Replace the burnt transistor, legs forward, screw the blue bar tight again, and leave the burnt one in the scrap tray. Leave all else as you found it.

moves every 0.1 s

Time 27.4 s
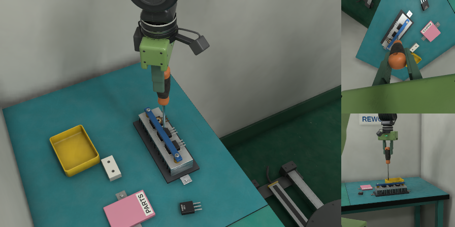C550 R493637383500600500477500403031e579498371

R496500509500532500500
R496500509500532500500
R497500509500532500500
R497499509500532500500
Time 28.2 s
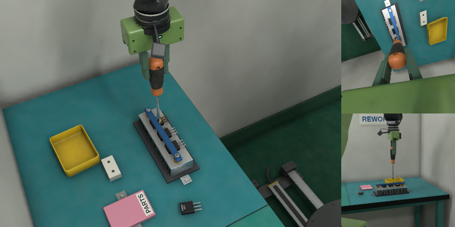C550 R490637391500600500406500465031e577499375

R497500509500531500500
R497500508500531500500
R497500508500532500500
R497500508500532500500
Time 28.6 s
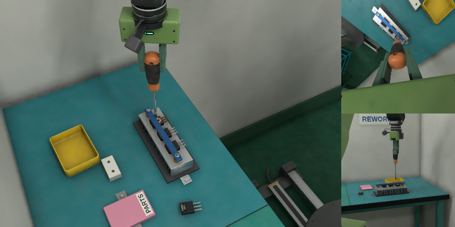C550 R488636395500600500401500513031e576500376

R497500508500532500500
R497500507500532500500
R497500508500532500500
R497500508500532500500
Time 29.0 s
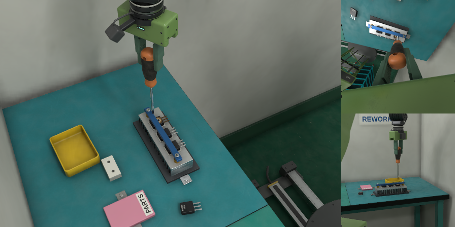C550 R487637398500600500419500558031e575501378

R497499508500532500500
R497499507501532500500
R496500507501532500500
R496500506500531500500
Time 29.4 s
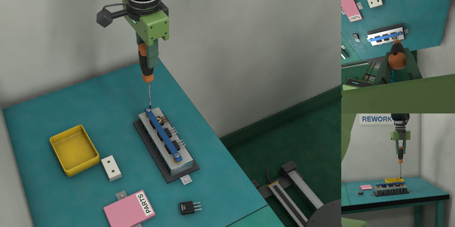C550 R486637401500600501455499590031e574502380

R497501506500528500500
R498502505500524500500
R498506503500515500500
R499510502500506500500
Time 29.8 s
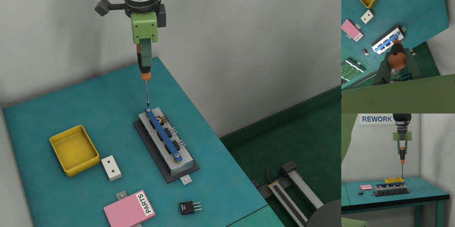C550 R484638403500600500489500599031e572503381

R500508501
hold
hold
hold
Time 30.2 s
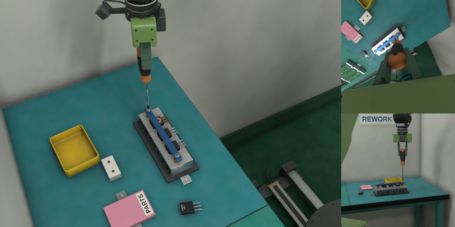C550 R484640404500600500490500599031e571504381

R500503500
R500505500
R500506500
R500505500500497500500
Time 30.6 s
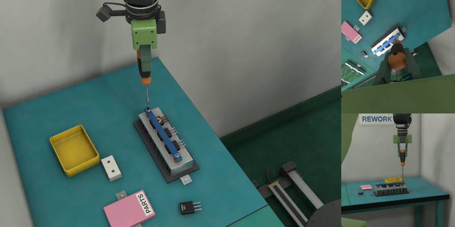C550 R484641404500600500489500599031e570504382

R500504501500483500500
R499504501500468499500
R499504501500461499500
R499504501500459500500
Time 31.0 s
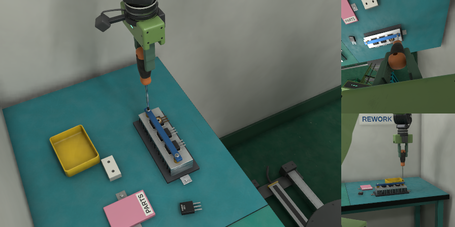C550 R484642404500600500445500584031e570504382

R499503501500459500500
R499503500500459500500
R499503500500459500500
R499503500500459500500
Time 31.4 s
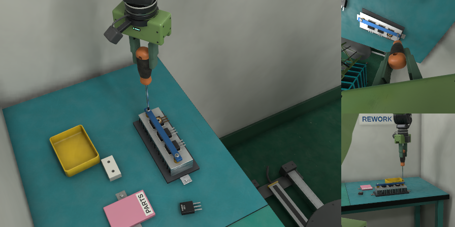C550 R484642404499600501407499537031e570504382

R498503500500459499500
R499503500500459499500
R499503500499459500500
R499503499499459500500
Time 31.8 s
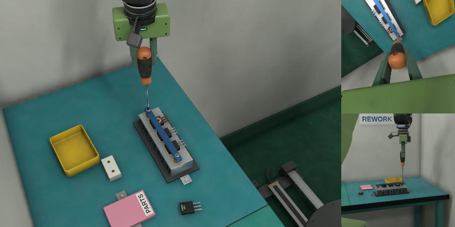C550 R483642404499600500403499476031e570505382

R499503499500459499500
R499503498500459499500
R499503499500459499500
R500503499499459499500
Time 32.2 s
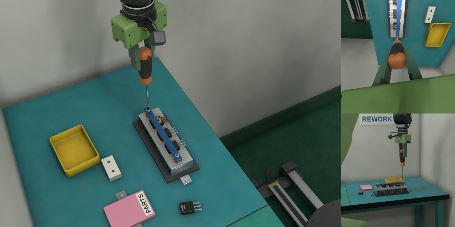C550 R482642404499600501434500425031e569505382

R500503499499460499500
R500503498500460499500
R500503498500459499500
R501503498500459499500
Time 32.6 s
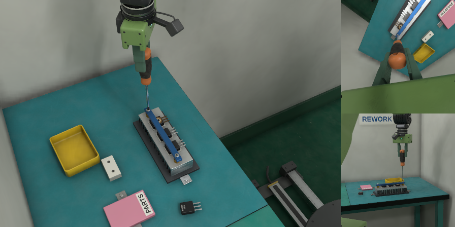C550 R482642403499600500489500401031e569505382

R501503498500459499500
R501503498500459499500
R501503499500459499500
R501503499499459499500
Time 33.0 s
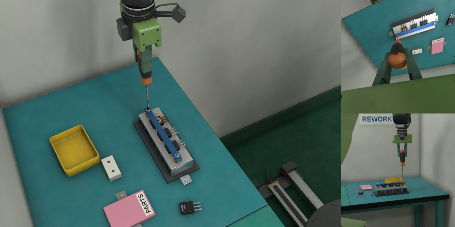C550 R483642403499600500548501413031e570505381

R502503499500459499500
R502503499500459499500
R502503499500459499500
R501503500500459499500
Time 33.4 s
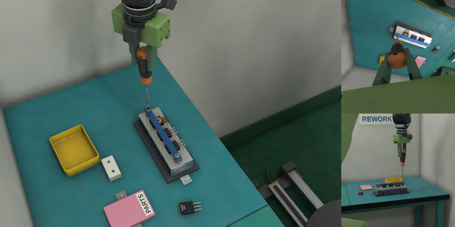C550 R483641402499600500590501456031e570504381

R502503500500459499500
R502503500500459499500
R502503500500459499500
R502503500500459499500
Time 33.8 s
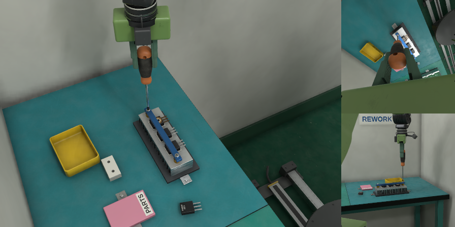C550 R484641403499600500599501516031e570504381

R502503500500459499500
R502503501500459499500
R501503501500459499500
R501503501500459499500
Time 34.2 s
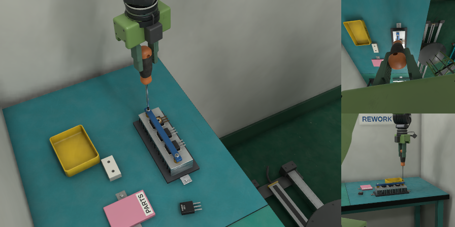C550 R484641403500600500571500570031e570504381

R501503501500470499500
R501503500500486500500
hold
hold
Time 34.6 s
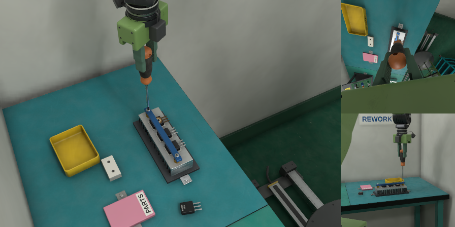C550 R484641403499600500556500583031e571504381

R500502500500501499500
R500498500500506499500
R500494500500513499500
R500494499500524500500
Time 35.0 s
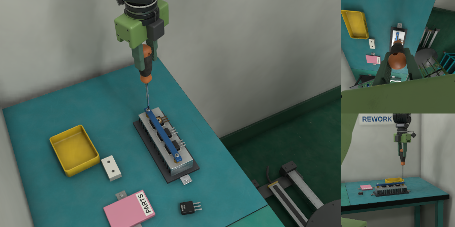C550 R484640403500600500567500574031e571504381

R499498499500534500500
R499500499500538500500
R499500499500540500500
R499499499500540500500
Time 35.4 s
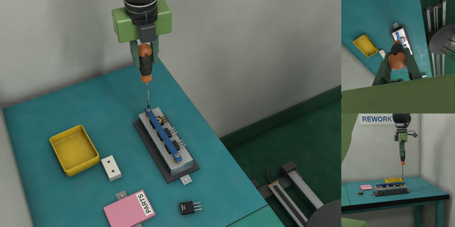C550 R484640402500600500597500525031e571504381

R498500500500540500500
R499500500500540500500
R499499500500540500500
R499500500500540500500
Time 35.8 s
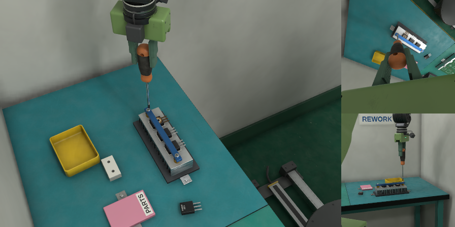C550 R483640402500600500594500465031e571504381

R498500500500540500500
R498500500500540500500
R499500501500541500500
R499500501500541500500
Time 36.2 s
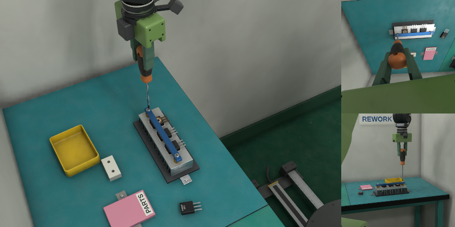C550 R483640403500600500556500417031e570504381

R499499501500540500500
R499500501500540500500
R500500501500540500500
R500500501500540500500
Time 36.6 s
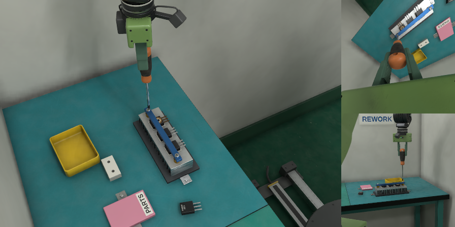C550 R483640403500600500498500400031e570504381

R500500501500540500500
R500500502500540500500
R500500502500540500500
R500500501500541500500
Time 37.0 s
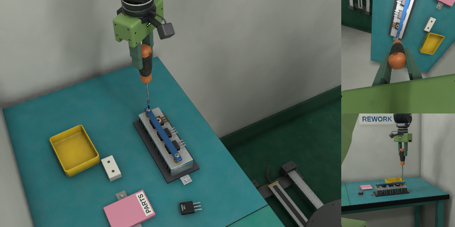C550 R483640404500600500441500419031e570504382

R501500501500541500500
R501499501500540500500
R501499501500540500500
R501500501500540500500
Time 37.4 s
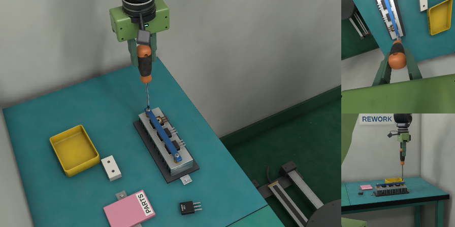C550 R483640404500600500405500468031e570504382

R501500501500540500500
R501500500500540500500
R501500500500540500500
R501499500500540500500
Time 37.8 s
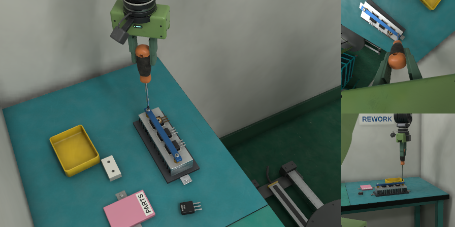C550 R483640404500600500404500528031e570504382

R502499500500541500500
R501502500500533500500
R500506500500516500500
R500507500500497500500
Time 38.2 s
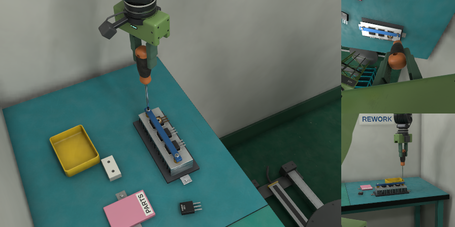C550 R484641404500600500420500560031e570504382

R500504500500477500500
R500502500500464500500
R499502500500459499500
R499502500500459499500
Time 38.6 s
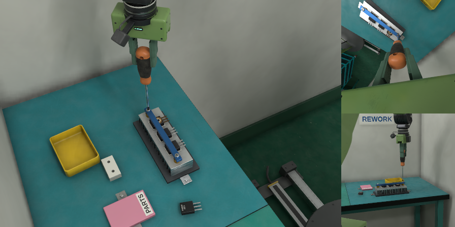C550 R483641404500600500401500513031e570505382

R499502499500459499500
R499502499500459500500
R499502499500459500500
R499502499500458499500
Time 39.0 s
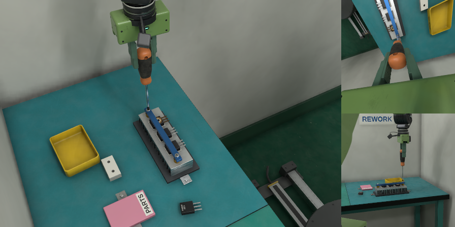C550 R483641404500600500411500454031e570505382

R500502499500458499500
R500502499500459500500
R500502499500459500500
R500502499500459499500
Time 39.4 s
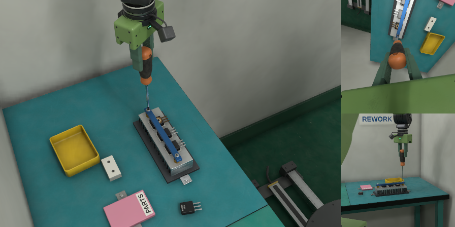C550 R482641404499600500454500411031e569505382

R500502498500459499500
R500502498500459499500
R500502498500458499500
R501502499500458499500
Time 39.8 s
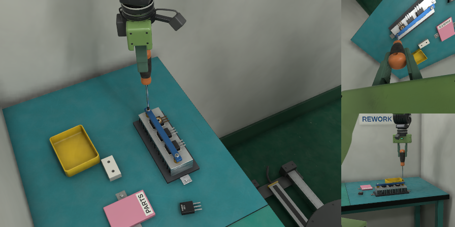C550 R482641403500600500514500401031e569505381

R502502499500459500500
R501502499500459500500
R501502499500459499500
R501502499500459499500
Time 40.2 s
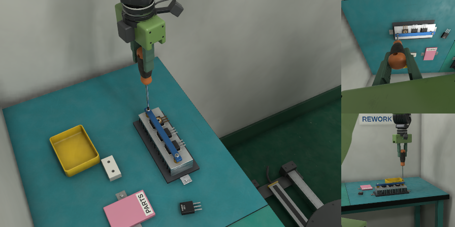C550 R483641403500600500568500427031e570505381

R502502499500459500500
R502502499500459500500
R502502499500458499500
R501502500500458499500
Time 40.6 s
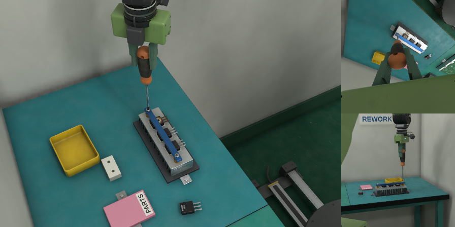C550 R483641402499600500598501480031e570504381

R502502500500459499500
R502502500500459500500
R502502500500459500500
R501502500500459499500
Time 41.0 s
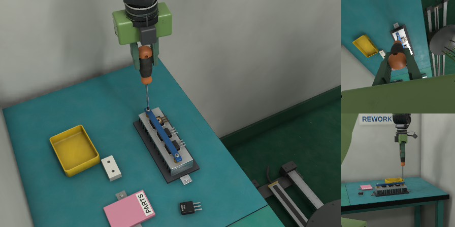C550 R484641403500600500592500539031e570504381

R501502501500459499500
R501502501500458500500
R501502501500463500500
R501502500500479500500
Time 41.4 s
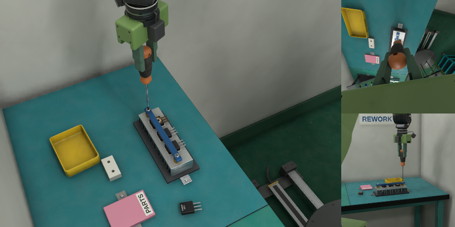C550 R484641403500600500558500582031e570504381

hold
hold
hold
R500498500500505499500
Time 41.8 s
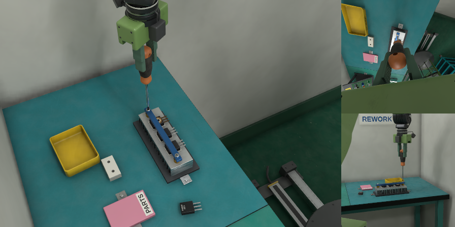C550 R484641403499600500557500582031e571504381

R500494499500512499500
R500494499500524500500
R500497499500534500500
R499500499500538500500
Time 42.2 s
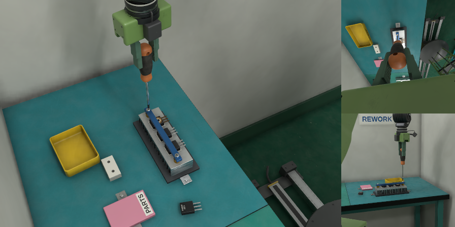C550 R484640403500600500585500553031e571503381

R498500499500540500500
R499499499500540500500
R499500500500540500500
R499500500500540500500
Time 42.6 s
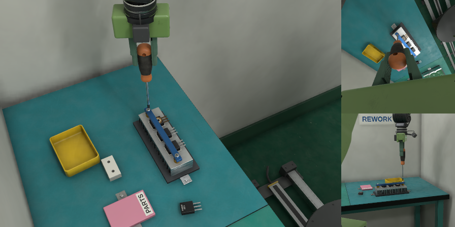C550 R484640403500600500600500495031e571504381

R498500500500540500500
R498500500500540500500
R499500500500541500500
R499499500500541500500
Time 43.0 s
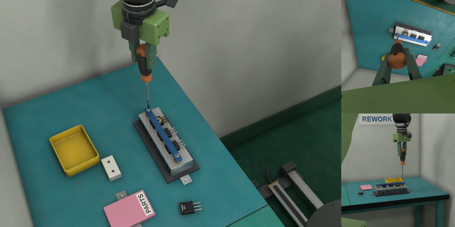C550 R483640402500600500578500438031e570504381

R499499501500540500500
R499500501500540500500
R499500501500540500500
R499500501500540500500
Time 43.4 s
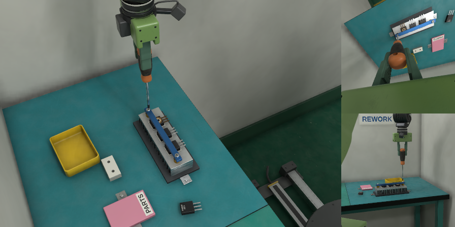C550 R483639403500600500529500404031e570504381

R499500501500540500500
R500500501500540500500
R500500501500540500500
R500500502500541500500
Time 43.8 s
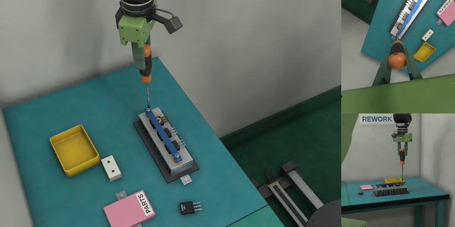C550 R482640403500600500468500405031e570504381

R500500502500541500500
R501500501500540500500
R501499501500540500500
R501499501500540500500
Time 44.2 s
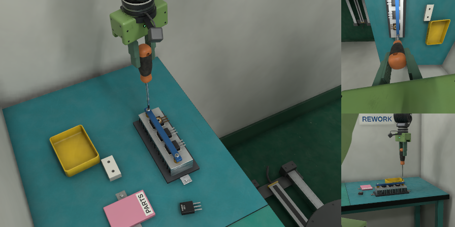C550 R483639404500600500419500441031e570504382

R501500501500540500500
R501500501500540500500
R501500501500540500500
R501500500500540500500
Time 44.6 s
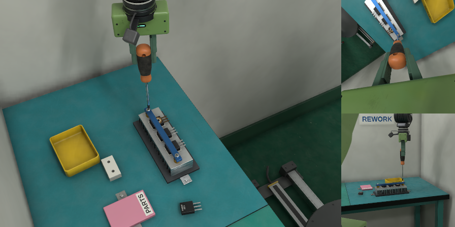C550 R483640404500600500400500498031e570504382

R501500500500541500500
R501499500500541500500
R501499500500540500500
R501502500500532500500
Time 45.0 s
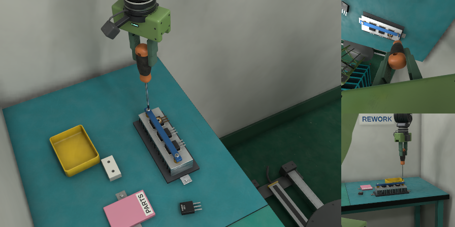C550 R484640404500600500416500554031e571504382

R501506500500516500500
R500507500500497500500
R499504500500477500500
R499502500500464500500
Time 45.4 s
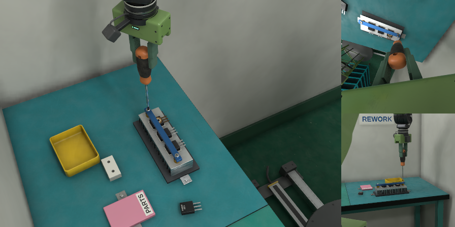C550 R483641404500600500409500542031e570504382

R499502500500460500500
R499502500500459500500
R499502499500459500500
R499502499500459500500
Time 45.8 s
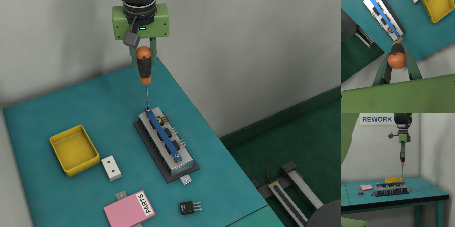C550 R483641404499600500402499482031e570505382

R499502499500459499500
R499502499500459499500
R500502499500459500500
R500502499500459500500
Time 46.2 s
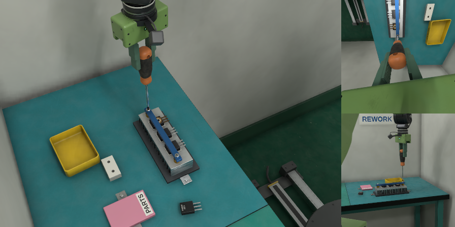C550 R483641404499600500430499429031e570505382

R499502499500459499500
R499502498500459499500
R500502498500458500500
R501502499500458500500
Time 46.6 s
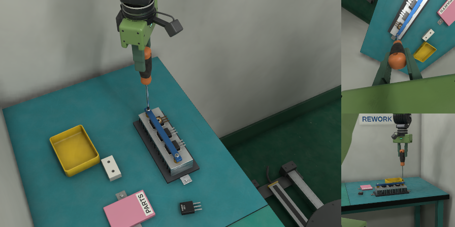C550 R482641403499600500484500401031e569505382

R501502499500459499500
R501502499500459499500
R501502498500459499500
R501502499500459499500
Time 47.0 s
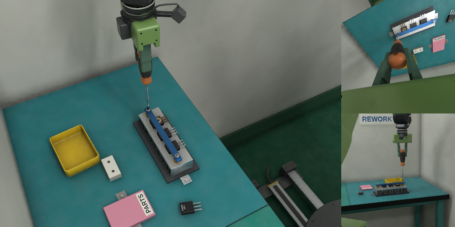C550 R483641403499600500543500410031e570505381

R501502499500459499500
R502502499500459499500
R502502499500459500500
R502502499500459499500
